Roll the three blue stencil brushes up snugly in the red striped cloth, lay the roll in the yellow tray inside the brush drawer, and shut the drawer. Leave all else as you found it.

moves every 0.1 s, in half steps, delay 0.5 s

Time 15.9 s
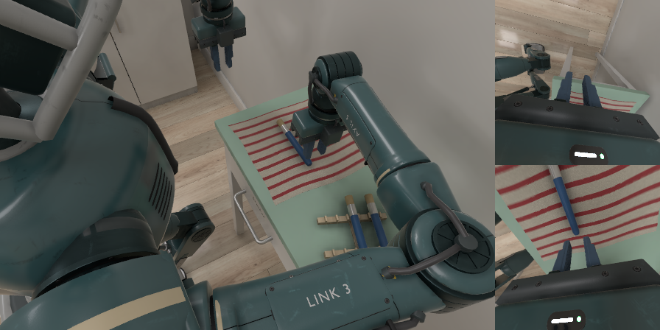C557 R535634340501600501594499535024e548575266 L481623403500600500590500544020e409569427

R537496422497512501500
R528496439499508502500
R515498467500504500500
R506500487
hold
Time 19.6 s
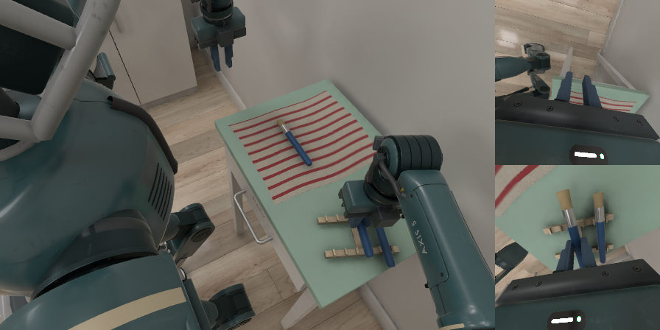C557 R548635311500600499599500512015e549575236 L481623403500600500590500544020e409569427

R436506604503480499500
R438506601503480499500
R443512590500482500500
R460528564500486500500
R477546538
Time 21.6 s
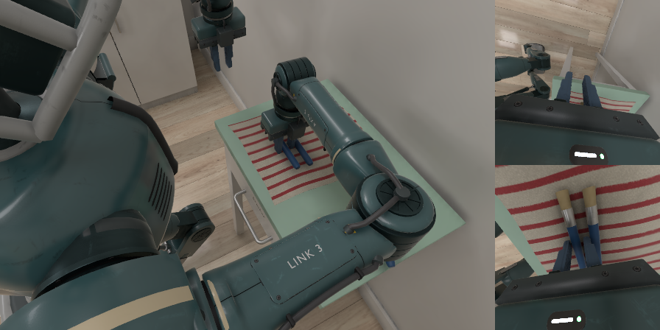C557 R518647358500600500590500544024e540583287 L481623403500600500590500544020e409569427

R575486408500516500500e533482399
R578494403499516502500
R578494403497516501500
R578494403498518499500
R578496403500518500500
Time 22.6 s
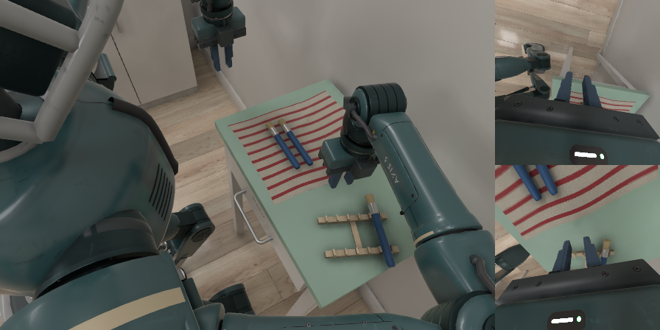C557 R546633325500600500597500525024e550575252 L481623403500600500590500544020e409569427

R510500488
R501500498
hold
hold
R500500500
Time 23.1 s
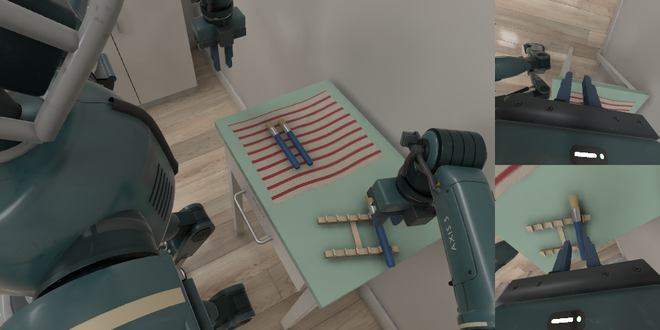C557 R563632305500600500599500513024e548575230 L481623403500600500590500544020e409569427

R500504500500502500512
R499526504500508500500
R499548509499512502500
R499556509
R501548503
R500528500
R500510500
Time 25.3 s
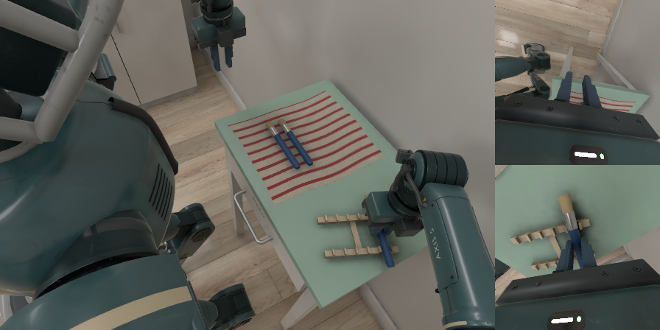C557 R563644306499600500600501507015e548580232 L481623403500600500590500544020e409569427

R451458549500490500500
R425480573498484499500
R414494587500482500500
R407502590500480500500
R406506591502480501500
R408506592502480501500
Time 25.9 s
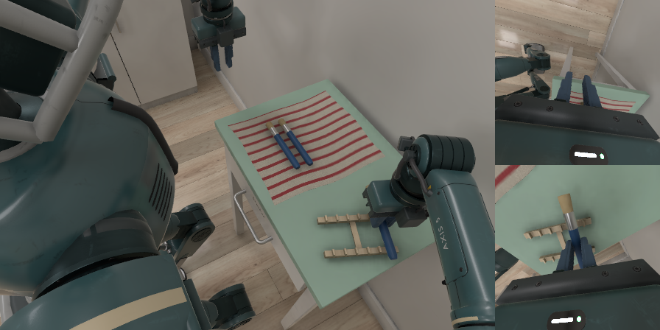C557 R558635310500600500599500511015e549576236 L481623403500600500590500544020e409569427

R408504592500480500500
R407504590500480500500e473498609
R409506586502482501500e467500605
R424518575502484501500e467506586
R447536551502488501500e472520561
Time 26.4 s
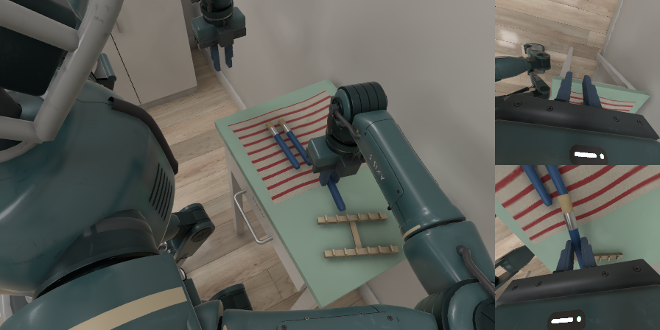C557 R536635331500600500596500527015e550576255 L481623403500600500590500544020e410569427

R472550527
R492552509500498500500
R499538502
R501518498
hold
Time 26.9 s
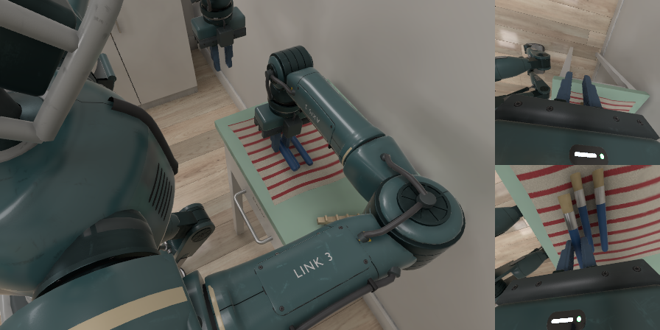C557 R513638353500600499591500542015e543577282 L481623403500600500590500544020e410569427

hold
R500504500500500500510
R500504500500500500509
hold
hold
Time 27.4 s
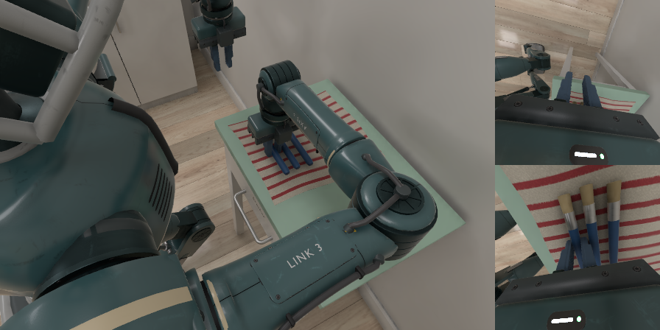C557 R511647355500600500590500544015e540582287 L481623403500600500590500544020e409569427

hold
hold
R499492497 L503506488500498500500
R499470497 L508518467500496500500
R501450488500498500500 L511528450500494500500
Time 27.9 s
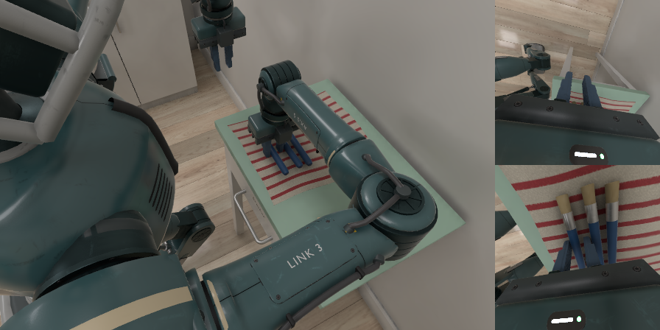C557 R511647356500600500590500544024e540582287 L481623403500600500590500544020e409570427

R501446469500496500500 L513532444500492500500e537494503
R500462445500492500500 L511532443500492500500
R501488422500490500500 L513532441500492500500
R499510411500488500500 L513532441498492499500
R498516412500488500500 L514532442498492499500
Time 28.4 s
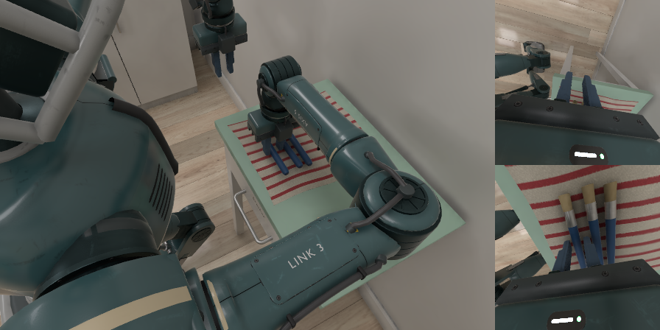C557 R511641354500600499590500544024e541579286 L482626397500600500589500546020e413570427

R499514422497490501500 L512530446500492500500
R499510440497492501500 L510528449500492500500
R499506461 L507520464
R500504481500498500500 L505510482
R500502493 L502504494
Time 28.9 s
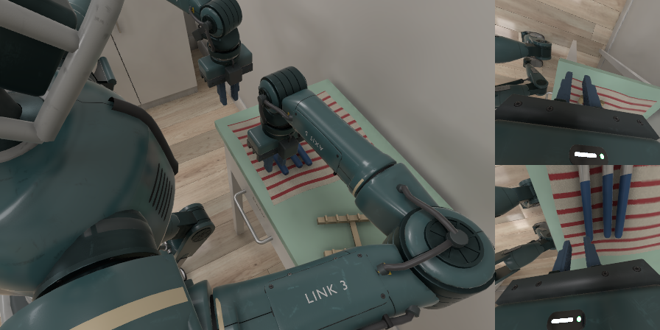C557 R511638337500600500586500552024e547577273 L485634383500600500585500552020e423570427

hold
hold
hold
R502520501500500500496 L508518496500498500500
R503538502500498500500 L515536491e525510495
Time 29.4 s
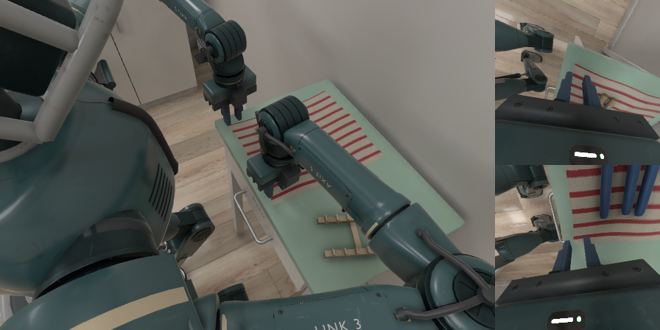C557 R511640325500600500583500556024e549578261 L487640373500600500583500556020e434571425

R504542501 L513540492e522512495
R502532501 L507532497e510512499
R500518500 L500518500e502504501
Le500504500
hold
L499508502500500500497
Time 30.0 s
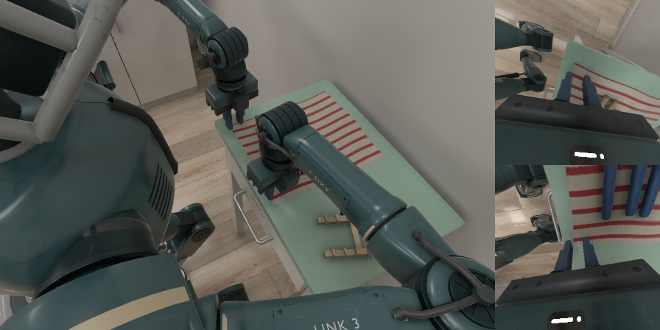C557 R511645325500600500582500557020e549581261 L489645372500600500582500557020e438573425

R500512500500500500494 L499508502500500500494
hold
L501508503500500500495
R500512500499500502495
L501508503500500500497
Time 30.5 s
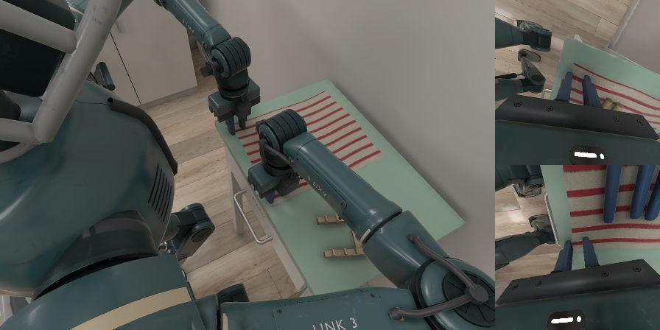C557 R512647325500600500582500557020e549582261 L489647372500600500582500557020e438574425

R500512500500500500497
L501508503500500500497
R501512498500500500497
hold
R501512498
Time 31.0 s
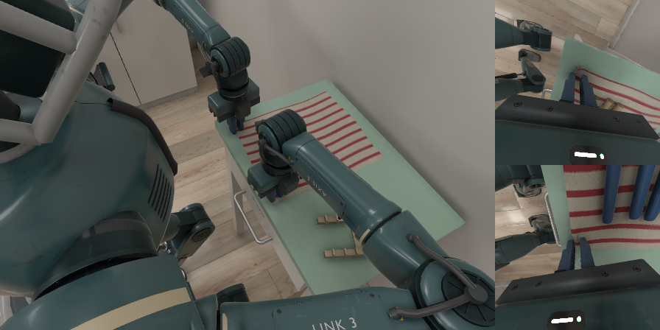C557 R511647325500600500582500557011e549582261 L489647372500600500583500556011e438574425

L501508503500498500497
R501512498499500502497
hold
L499508502501500503504
R501512498499502502504
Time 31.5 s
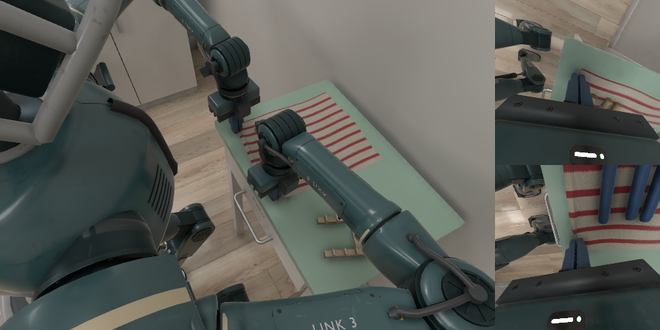C557 R511647326500600500582499557002e549582261 L489647372501600500583500556002e438574425

L501508503500500500500
hold
hold
R509484501 L506482506
R518458505 L516454513
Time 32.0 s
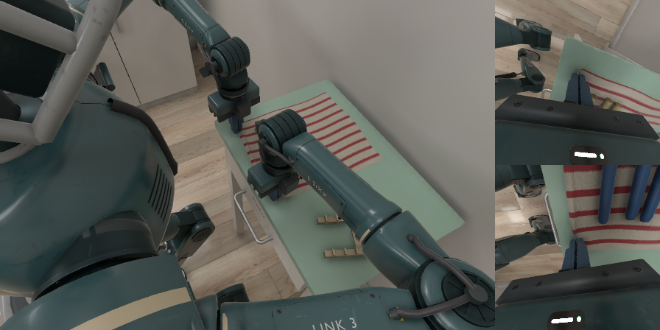C557 R511647326500600500582500557002e549582261 L489647372500600500582500557002e438574425

R533442515 L532440521
R546444521 L544444527
R562456526 L557460530e523474491
R569472529 L564472533
R572488533 L568488538
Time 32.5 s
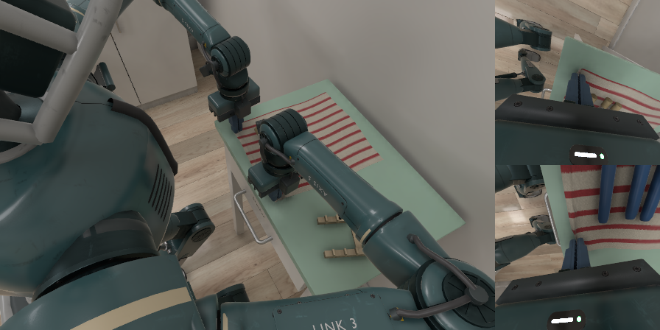C557 R513644326499600500583501556002e549580260 L490644373501600500582500557002e438572425

R573502534 L572504540
R570516532 L567518537502500501500
R564524526 L560524533
R553532521 L549532528
R541538518499500497500 L538538523
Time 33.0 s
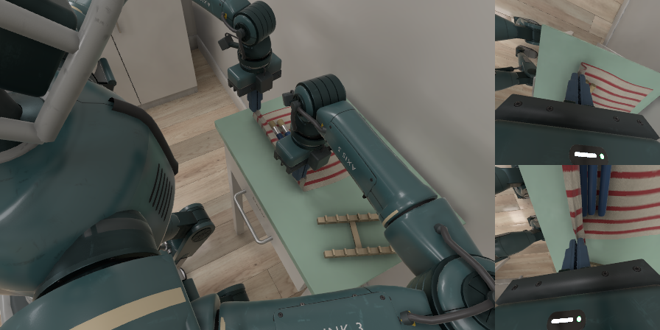C557 R527633333499600500583501556002e549575261 L505632380501600499582500557002e444568422

R527542510 L522542517
R513540502 L509540508
R499534494 L496534502
R488526490 L485526497
R482516488 L477516492
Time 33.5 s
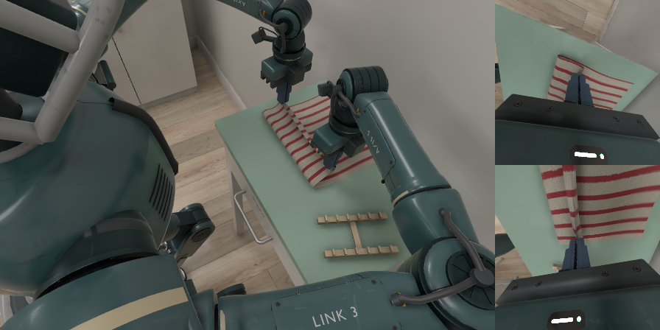C557 R543638341499600500583501556002e548579266 L521638388500600499582500557002e453572418

R477512485 L471512490
R467508481 L463510487
R458506477e502496489 L456508483
R456506476e502496489 L454506482
R461506476e502498489 L456506483
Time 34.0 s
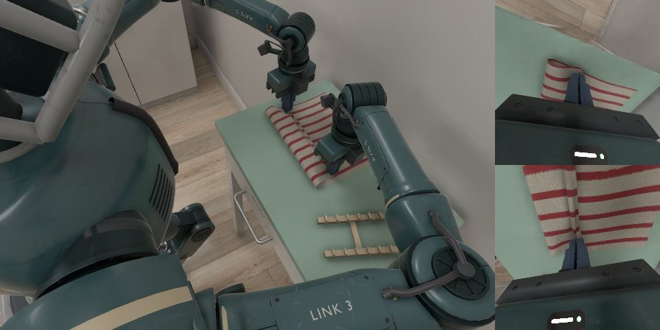C557 R544645342500600501583500556002e548582266 L522645388501600499582500557002e454575418

R473506482 L469506489
R486506488 L483506496
L493506500
hold
hold
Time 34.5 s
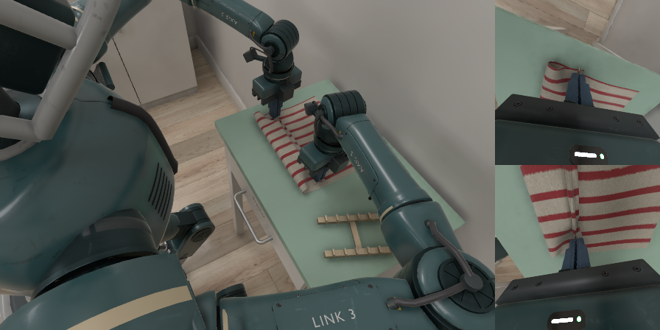C557 R535646337500600501583500556002e549581263 L513646384501600500582499557002e449575421

R501506496497500501534 L496506502502500501512
hold
hold
hold
hold
hold
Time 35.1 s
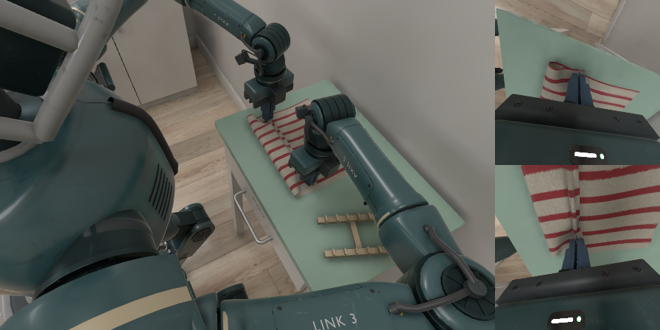C557 R532646335500600501583500556002e549581262 L509646382501600500582500557002e447575422

R498492499 L497492501
R497464501 L498470499e497482501
R504440493502500497500 L502452494500502500500e498470499
R518430476506502492500 L501446484
R536446452509504487500 L500462467499504502500
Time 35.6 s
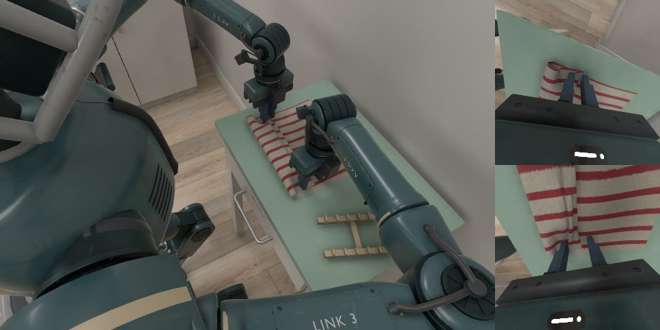C557 R532646335500600500583500556036e549581262 L509646382501600500582499557013e447575422

R555470428510506481500 L503480449499508502500
R565490413513508477500 L503496437500508500500
R568494408515508474500 L501504433500508500500
R566494407515508474500 L500506435500510500500
R564494410514506476500e467500387 L501504436500510500500
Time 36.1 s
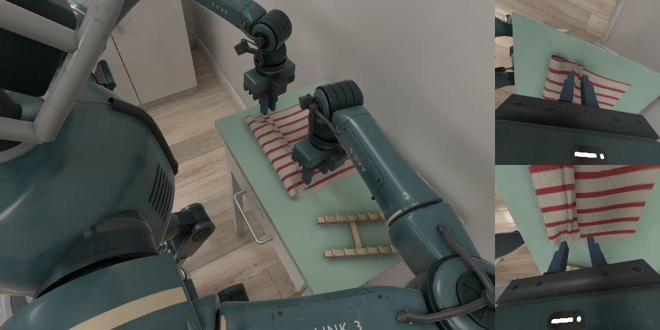C557 R533636333502600501583497556036e550576259 L509638381501600500583499556014e447570421

R557494420512506479500e463500396 L500504438498508499500
R546494434509506482500 L500504445498508499500
R531498456506504487500 L500504460
R515500481 L500502478500502500500
hold
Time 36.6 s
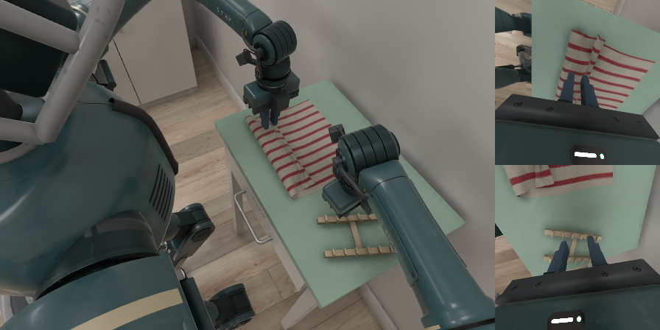C557 R552631308526595514583470547036e545574223 L509636364500600500587500549014e458569416

hold
L500500500
hold
hold
L495526497500500500495
